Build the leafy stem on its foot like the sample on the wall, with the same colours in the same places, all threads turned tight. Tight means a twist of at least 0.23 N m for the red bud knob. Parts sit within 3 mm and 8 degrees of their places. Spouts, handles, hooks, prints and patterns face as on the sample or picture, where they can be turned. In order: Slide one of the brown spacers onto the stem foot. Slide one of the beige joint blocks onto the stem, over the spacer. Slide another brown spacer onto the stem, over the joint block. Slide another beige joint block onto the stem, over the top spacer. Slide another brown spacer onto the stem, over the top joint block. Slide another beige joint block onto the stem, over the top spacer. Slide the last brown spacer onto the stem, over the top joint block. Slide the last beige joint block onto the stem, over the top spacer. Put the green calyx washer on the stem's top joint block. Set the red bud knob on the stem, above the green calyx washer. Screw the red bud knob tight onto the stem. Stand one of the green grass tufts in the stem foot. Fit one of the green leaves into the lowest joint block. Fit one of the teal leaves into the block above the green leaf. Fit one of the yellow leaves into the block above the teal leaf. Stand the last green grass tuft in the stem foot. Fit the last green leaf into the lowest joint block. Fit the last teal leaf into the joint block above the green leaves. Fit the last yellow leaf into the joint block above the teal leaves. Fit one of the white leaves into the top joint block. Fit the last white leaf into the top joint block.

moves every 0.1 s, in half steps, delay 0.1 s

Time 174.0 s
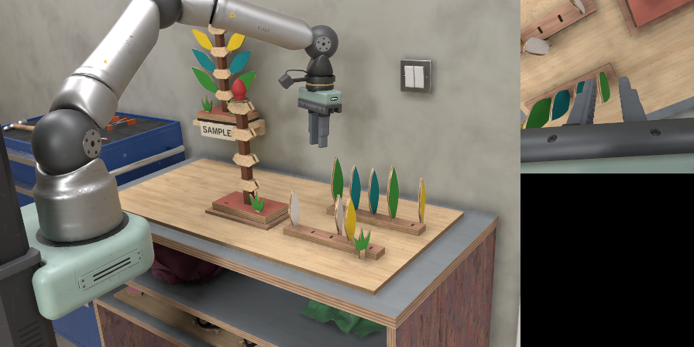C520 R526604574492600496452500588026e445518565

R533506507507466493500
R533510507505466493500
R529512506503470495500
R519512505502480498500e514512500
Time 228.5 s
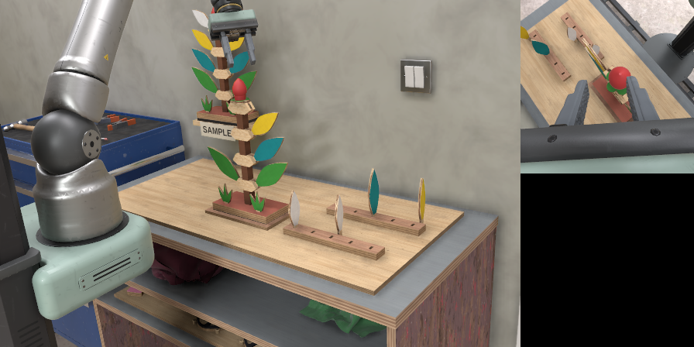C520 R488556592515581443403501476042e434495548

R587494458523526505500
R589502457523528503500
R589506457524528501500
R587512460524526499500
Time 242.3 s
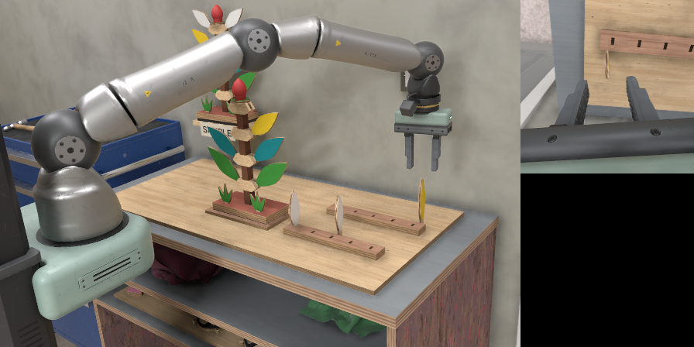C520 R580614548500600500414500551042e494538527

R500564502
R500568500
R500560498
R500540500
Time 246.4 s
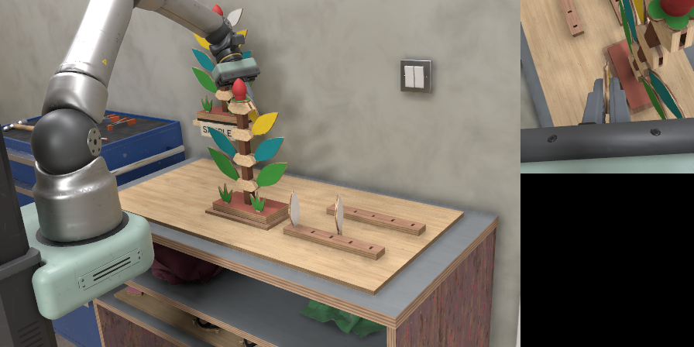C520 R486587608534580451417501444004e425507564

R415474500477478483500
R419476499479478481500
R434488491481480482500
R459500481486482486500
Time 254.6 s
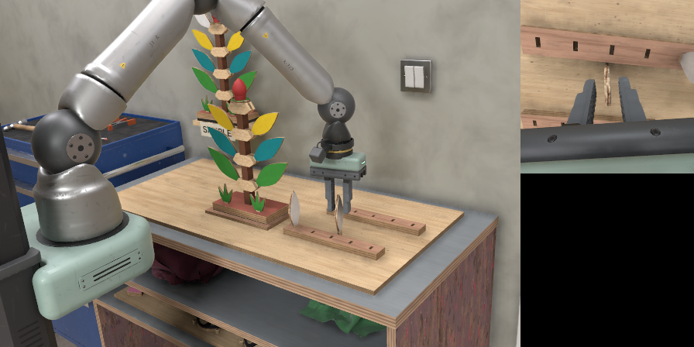C520 R533633542499600500413500549025e469510540

hold
hold
hold
R500500500500500500475
hold
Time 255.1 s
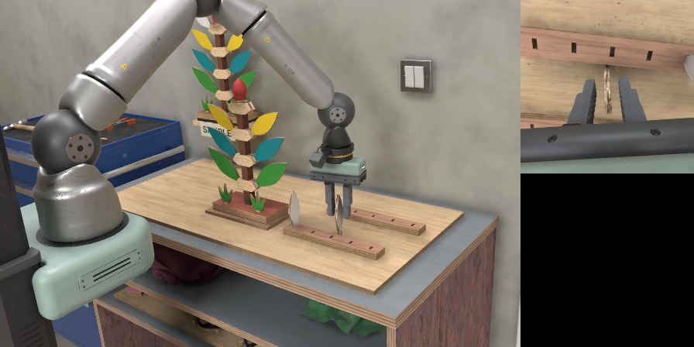C520 R533635542499600500413500549025e470512540

hold
hold
R500490500
R500472500
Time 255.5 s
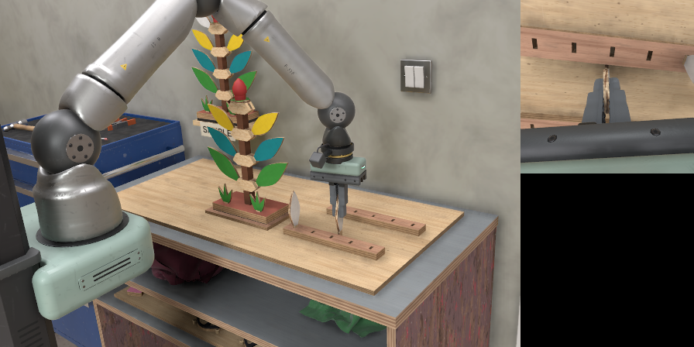C520 R533635542499600500413500549004e470512540

R494450501498498500500
R484432502496496501500
R466424503494490503500e448454501
R444424504489482506500
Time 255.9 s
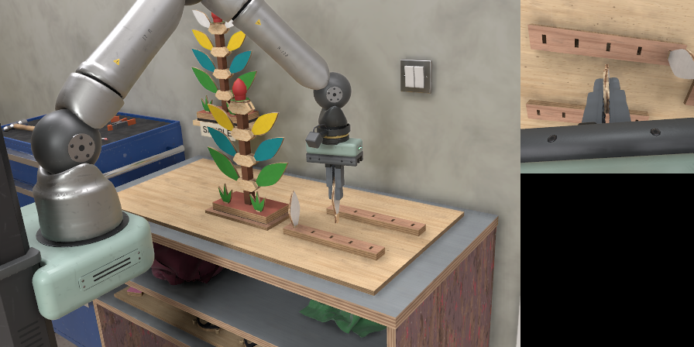C520 R531623542499600498412500547004e465506539

R428428506485478508500
R422430507483476508500
R422430505483476506500
R422430505483476506500
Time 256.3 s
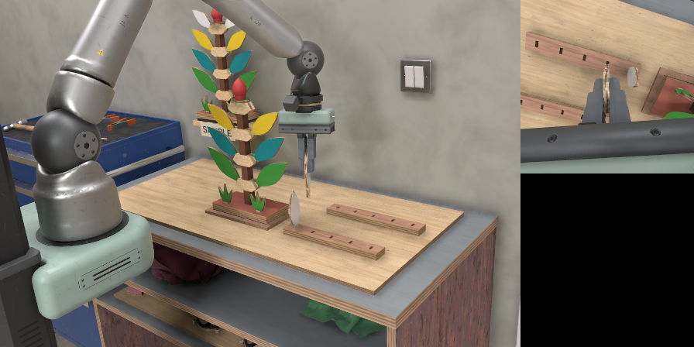C520 R515606543496599487405500531004e449495538

R424432504482476504500
R424432506482474504500
R422430509480474505500
R425430510480474503500
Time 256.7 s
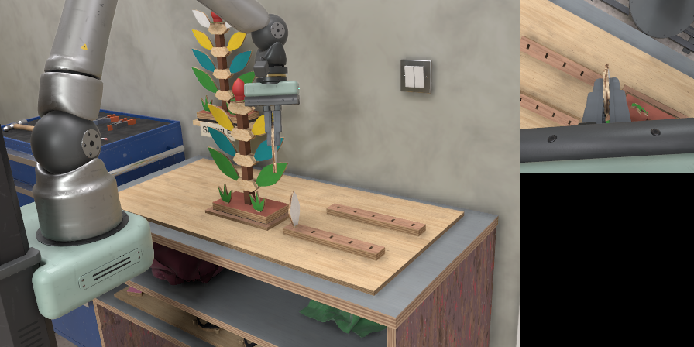C520 R498591544497596474401500512004e433485532

R426434516480474501500
R429438524480472501500
R434444533480472499500
R443452542480472499500
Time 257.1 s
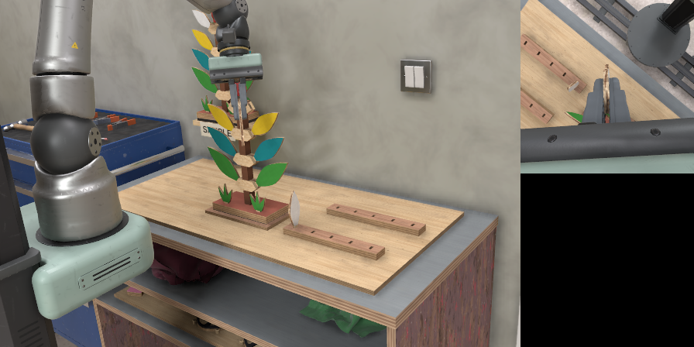C520 R482577549504591460400500491004e421479522

R448460550477470497500
R455468557479470495500e472510528
R462474564481472495500
R467480571481472495500
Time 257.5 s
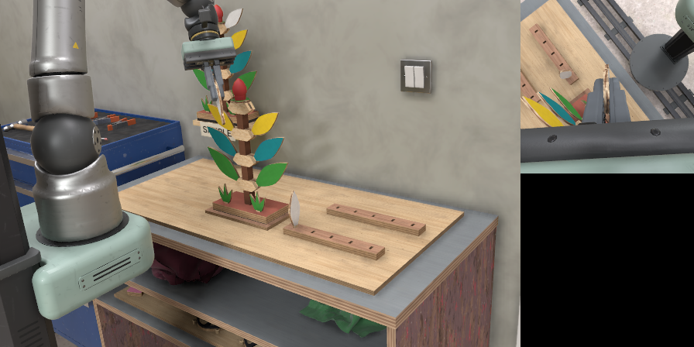C520 R472568560517584448405500469004e415479524

R472486577481470493500
R477490582481470491500
R482494585483472490500
R484498589482472488500
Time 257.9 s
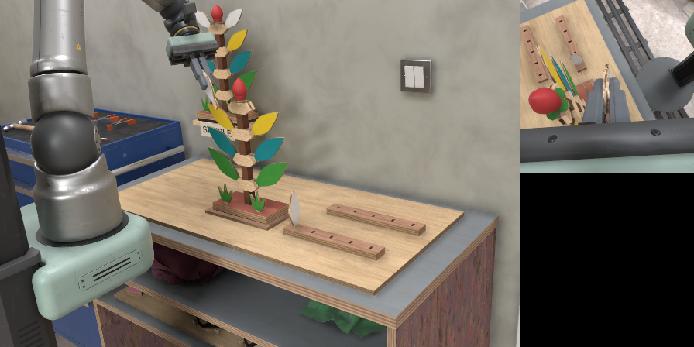C520 R466565578534574442414500449004e410484536

R482498589484470488500
R482496589484470486500
R493502578486472486500
R506516560488474488500
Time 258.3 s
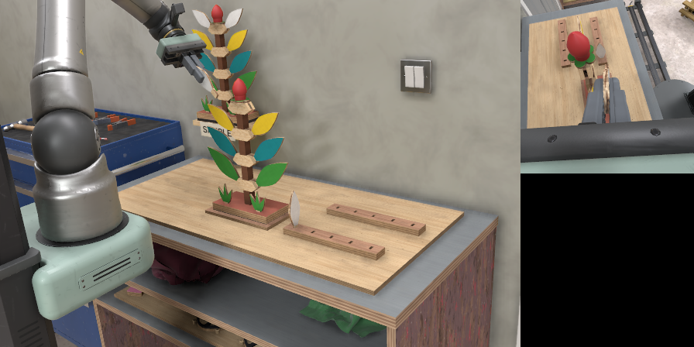C520 R462564597554562443427500431004e405493550

R518524530493482491500
R524526499
R520518485
R511508490
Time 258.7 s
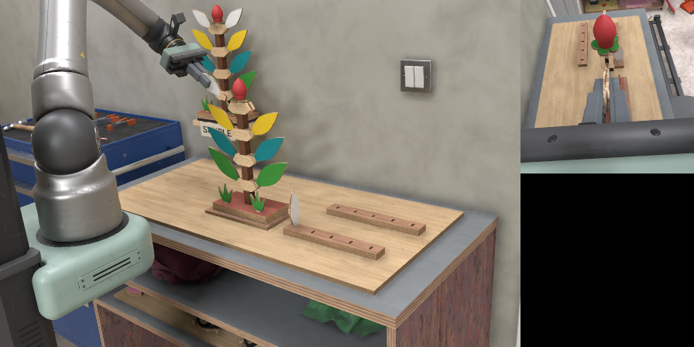C520 R466569602563556446435500424004e403498556

hold
hold
hold
R507504495
R514510488
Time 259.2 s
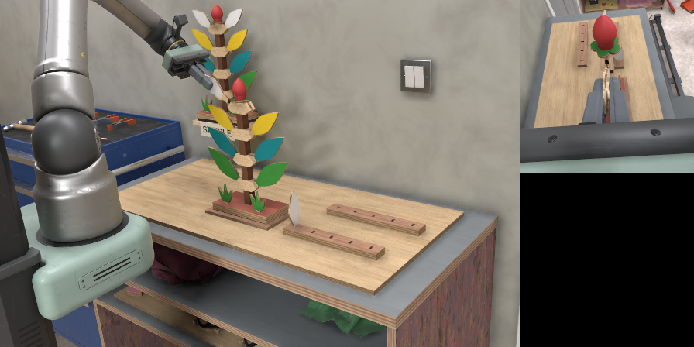C520 R467570601563557446435500424004e403498556

R516512486
R511510490
R505506495
hold
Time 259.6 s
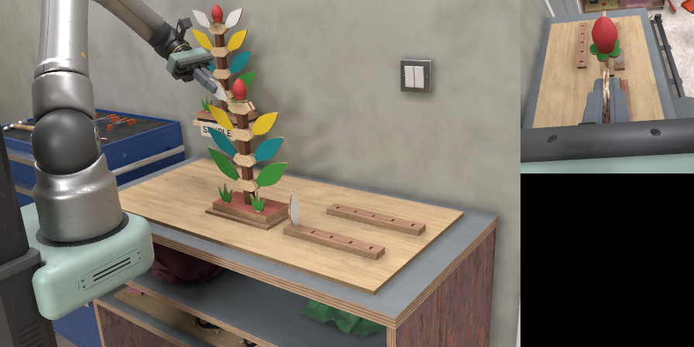C520 R469572599563557446435500424004e404497555

hold
hold
R509508493
R514512488
R516512488
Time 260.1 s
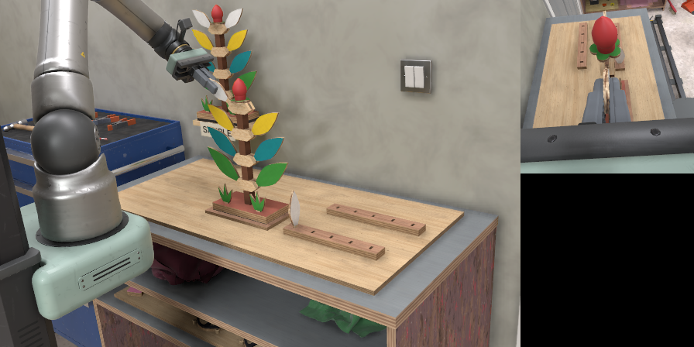C520 R469572599563556446435500424004e404497555

R514512488
R513510490
R511508490
hold
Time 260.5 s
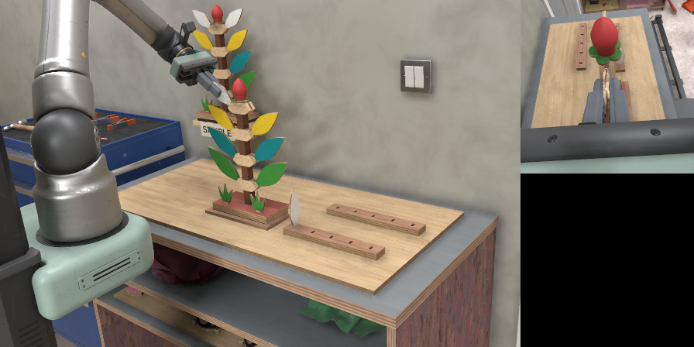C520 R472574597563557446435500424004e405497555

hold
R509508493500500500538
hold
R507504495
